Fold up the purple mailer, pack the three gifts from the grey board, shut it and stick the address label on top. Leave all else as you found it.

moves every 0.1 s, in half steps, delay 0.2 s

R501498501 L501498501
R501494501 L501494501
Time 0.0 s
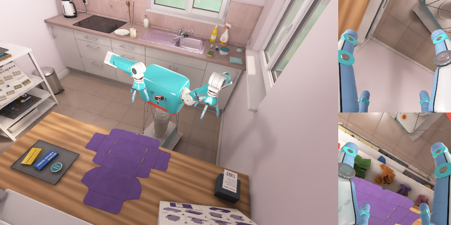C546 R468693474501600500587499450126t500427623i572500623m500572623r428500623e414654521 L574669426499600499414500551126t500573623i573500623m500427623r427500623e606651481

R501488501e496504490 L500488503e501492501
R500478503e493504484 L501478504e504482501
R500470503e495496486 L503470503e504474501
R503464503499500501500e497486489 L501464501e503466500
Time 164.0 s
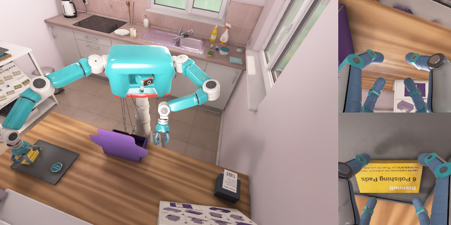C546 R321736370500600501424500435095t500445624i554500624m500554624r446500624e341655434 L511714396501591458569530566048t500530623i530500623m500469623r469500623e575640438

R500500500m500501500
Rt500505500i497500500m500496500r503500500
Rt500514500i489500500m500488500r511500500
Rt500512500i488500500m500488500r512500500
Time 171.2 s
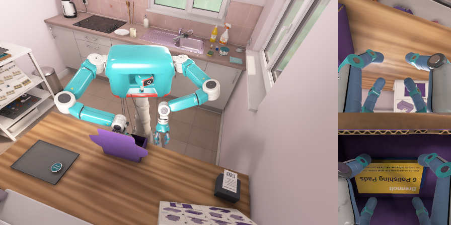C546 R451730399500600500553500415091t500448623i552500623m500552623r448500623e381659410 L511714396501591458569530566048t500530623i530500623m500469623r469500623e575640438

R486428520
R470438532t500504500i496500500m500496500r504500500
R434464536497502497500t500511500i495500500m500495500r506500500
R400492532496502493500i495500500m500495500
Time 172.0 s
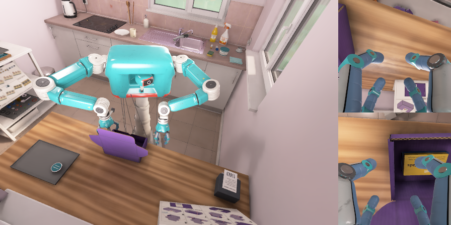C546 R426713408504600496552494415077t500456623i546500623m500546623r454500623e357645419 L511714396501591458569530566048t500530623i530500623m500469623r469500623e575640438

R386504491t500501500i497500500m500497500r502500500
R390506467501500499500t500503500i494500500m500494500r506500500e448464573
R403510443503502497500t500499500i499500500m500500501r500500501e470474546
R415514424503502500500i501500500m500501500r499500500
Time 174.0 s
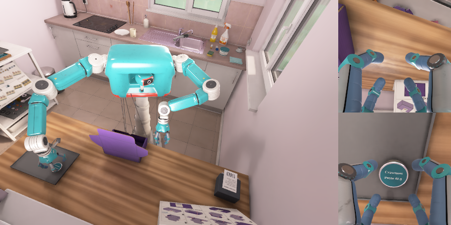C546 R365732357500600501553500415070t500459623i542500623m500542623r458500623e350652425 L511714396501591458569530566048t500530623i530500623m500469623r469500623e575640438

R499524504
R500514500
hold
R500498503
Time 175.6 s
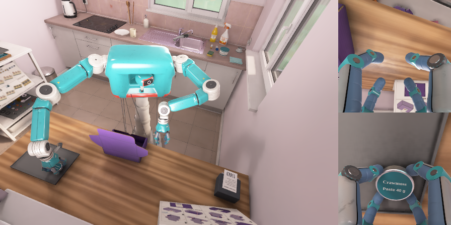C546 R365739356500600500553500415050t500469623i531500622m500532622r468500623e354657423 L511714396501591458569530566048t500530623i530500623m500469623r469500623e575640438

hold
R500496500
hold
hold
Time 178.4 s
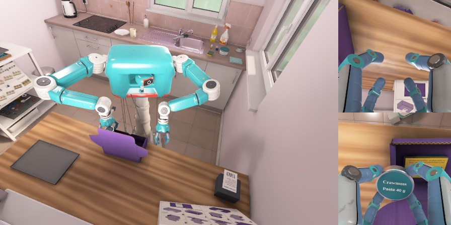C546 R432711408500600501553501415050t500469623i531500623m500532623r468500623e359642418 L511714396501591458569530566048t500530623i530500623m500469623r469500623e575640438

R561524471i487498496m499485496r516498495
R541542474i487498496m499485496r516498495
R522556479i487498496m499485496r516498495e530530493
R509558489i487498496m499485496r516498495
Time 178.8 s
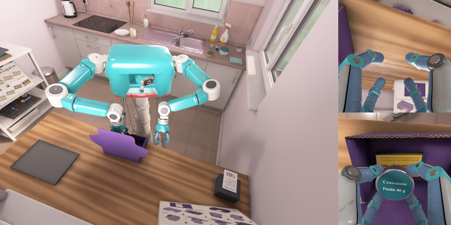C546 R448716401500600501553501415050t500469623i531500623m500532623r468500623e375647410 L511714396501591458569530566048t500530623i530500623m500469623r469500623e575640438

R503554497i487498496m498485495r516498495
R500540503i487498496m498485495r516498495
R497526503i487498496m498485495r516498495
R499512501497500500500i487498496m498486496r516498495
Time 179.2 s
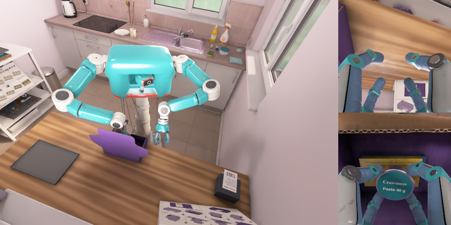C546 R450729399500600501553501415050t500469623i531500623m500532623r468500623e380654410 L511714396501591458569530566048t500530623i530500623m500469623r469500623e575640438

Ri487498496m498486496r516498495
Ri487498496m498486496r516498495
Ri487498496m498486496r516498495
Ri487498496m498486496r516498495
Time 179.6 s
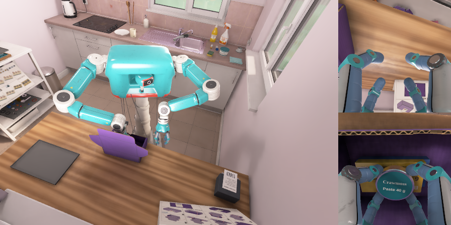C546 R449731399500600500553500415050t500469623i531500623m500532623r468500623e380657410 L511714396501591458569530566048t500530623i530500623m500469623r469500623e575640438

R499498501i487498496m498486496r516498495
R500500500t500508498i490498497m499489497r512498496
Rt500503499i496499499m500496499r504499499
R500498503t500499500i501500500m500501500r499500500
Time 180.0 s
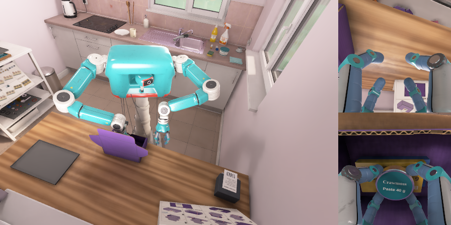C546 R449731399500600500553500415050t500469623i531500623m500532623r468500623e380657410 L511714396501591458569530566048t500530623i530500623m500469623r469500623e575640438

Rt500498500i502500500m500502500r498500500
Rt500497500i503500500m500503500r497500500
Rt500496500i504500500m500504500r496500500
hold
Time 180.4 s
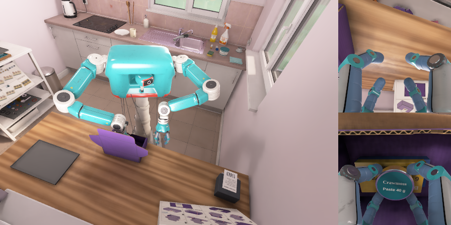C546 R449732399500600500553500415055t500466623i534500623m500535623r465500623e380657410 L511714396501591458569530566048t500530623i530500623m500469623r469500623e575640438

Ri503500500
Rt500498500 L501496504m500501500r501500500
Ri502500500m500501500 L507496513500498500500t500497500i494500499m500506499r506500499
L514498523500496500500t500499500i499500500m500501500r501500500
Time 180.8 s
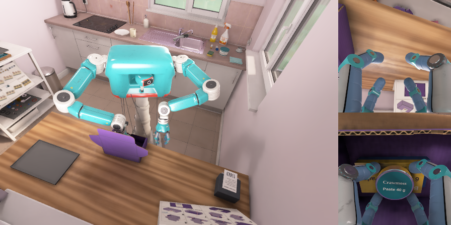C546 R449732399500600500553500415061t500463623i537500623m500537623r462500623e380657410 L511714396501591458569530566048t500530623i530500623m500470623r469500623e575640438

R500496503 L518498527500496500500t500497500i494500499m500506499r506500499
R500490503 L518498527500496500500t500501500i500500501m500500501r500500501
R500460500 L517498526500496500500t500500501i502500501m500498501r499500501
R499432501 L515498527500496500500i502500501m500498501
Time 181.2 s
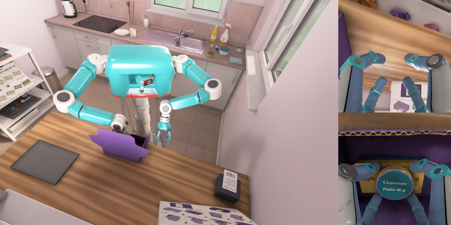C546 R449731399500600500553500415063t500462623i538500623m500538623r462500623e380657410 L514714401502591458567530568041t500528623i526500622m500474622r474500623e578640440

R497428506t500504499i494500499m500494499r506500499 L518496527500496500500i501500500m500499500r499500500
R494442511t500503500i497500500m500497500r503500500 L517496526500496500500
R488452514i497500500m500497500r503500500 L510498516
R486460517t500506500i492500499m500492499r508500499
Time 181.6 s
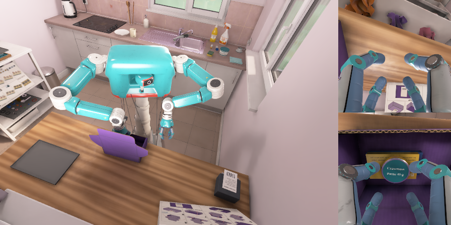C546 R449719400500600499553499415058t500464622i536500622m500535623r465500623e379651410 L518714406503591458565530570043t500528624i528500623m500472623r472500623e582640443

R486462517t500499500i500500501m500499500r500500501
R488466517t500504499i494500499m500494499r506500499e484474504
R493478510t500501501i500500501m500501501r499500501
Rt500504500i495500499m500495499r505500499
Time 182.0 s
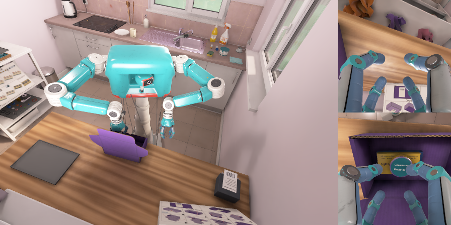C546 R446710403500600499553499415051t500466622i532500623m500531622r468500623e375646410 L519714407504591458565530570043t500528624i528500623m500472623r472500623e583640444

Rt500508498i489500497m500489497r511500497
Rt500499500i502500500m500502500r498500500
R500498503t500497501
Ri507500502m500507502r493500502 B499500491
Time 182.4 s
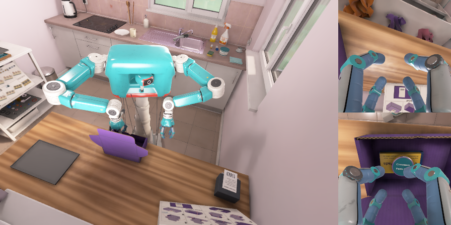C546 R445709404500600500553500415038t500473622i525500621m500524621r475500621e374643411 L519714407504591458565530570043t500528624i528500623m500472623r472500623e583640443

B498500476
R497498503 L497496503 B498500458
B497498445
R497498500 L497498500 B496497438
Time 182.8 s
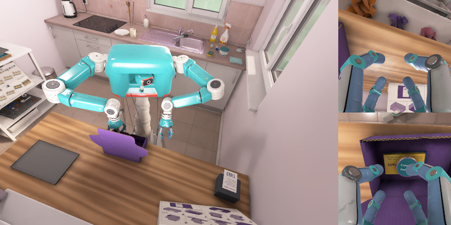C546 R441709405500600500549500413049t500469623i531500623m500531623r469500623e372643414 L515714406502591458568530567043t500528624i528500623m500472623r472500623e582640441

B496495435
B497493439
B497491448
B497489461
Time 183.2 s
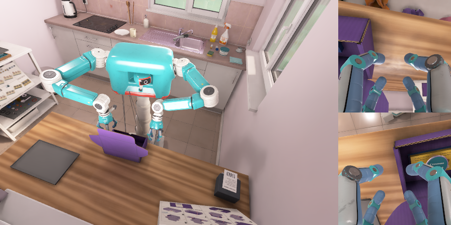C546 R425709413500600500533500405049t500469623i532500623m500531623r469500623e359643433 L498714400494591458579530554043t500528624i528500623m500472623r472500623e570640423

B497487479
hold
R504496501 L504496504
R503496503
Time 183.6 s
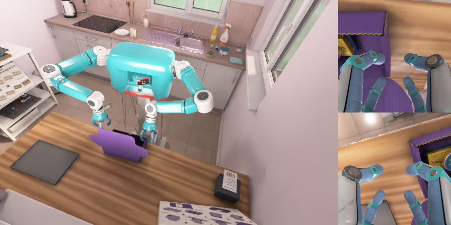C546 R418709417500600500523500403049t500469623i532500623m500531623r469500623e352643446 L488714398490591459583530546043t500528624i528500623m500472623r472500623e561640412

hold
hold
L500498500
hold
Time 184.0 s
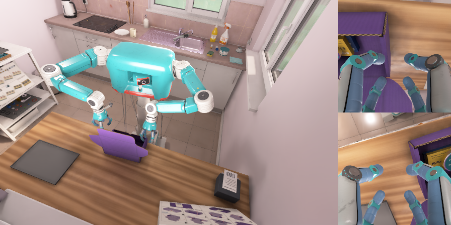C546 R418709417500600500523500403049t500469623i532500623m500531623r469500623e352643446 L489714398490591459583530546043t500528624i528500623m500472623r472500623e561640412

hold
hold
R497482489507516482500t500505500i495500500m500496500r505500500 L483508503 B500500500
R493468476513534465500 L467520501
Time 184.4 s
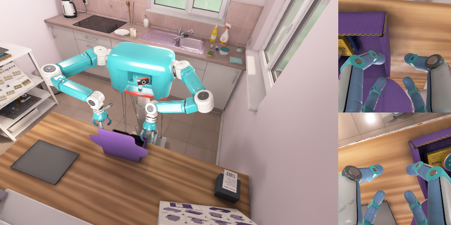C546 R418709417500600500523500403049t500469623i532500623m500531623r469500623e352643446 L489714398490591459583530546043t500528624i528500623m500472623r472500623e561640412

R486462469515540458500t500505500i495500500m500495500r505500500 L472536488
R489460472515538458500t500501500i498500500m500499500r502500500 L488548481
R495458472513538459500t500507498i490500497m500490497r511500497 L497544483
R496460470513540459500t500501500i498500500m500498500r502500500 L499536484
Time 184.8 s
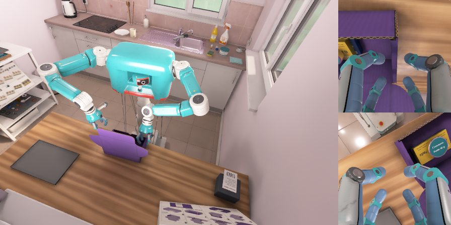C546 R416703412526596506500506400040t500474623i527500623m500527623r473500623e346644451 L484720396491591459583529547043t500528624i528500623m500472623r472500623e556644410

R492464472515540458500t500505499i492500498m500492498r508500498 L496532484
R491466473515538458500t500498501i503500501m500502501r497500501 L496528487t500495500i496500500m500504500r505500500
R491468470515538458500 L497516494t500494500i495500500m500505500
R491468467516536456500 Lt500494500i495500500m500505500r506500500
